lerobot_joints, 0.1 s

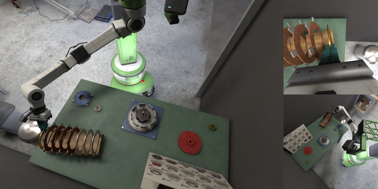R joints 84 66 -55 43 -114 66 -34, 742 -615 128, 50 -18 -85, -33 -94 0, 6. Torso joints 453. Base. Camera 1136 -158 970, -49 13 -86, 24 97 1
{"j1.pos": 84.4, "j2.pos": 65.9, "j3.pos": -54.7, "j4.pos": 43.1, "j5.pos": -114.3, "j6.pos": 66.1, "j7.pos": -34.0, "grip.pos": 6, "t1.pos": 453.4, "forward.pos": 0.0, "left.pos": 0.0, "turn_left.pos": 0.0}

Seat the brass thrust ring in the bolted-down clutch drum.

{"j1.pos": 84.4, "j2.pos": 66.0, "j3.pos": -54.7, "j4.pos": 43.1, "j5.pos": -114.3, "j6.pos": 66.2, "j7.pos": -34.0, "grip.pos": 0, "t1.pos": 453.4, "forward.pos": 0.0, "left.pos": 0.0, "turn_left.pos": 0.0}
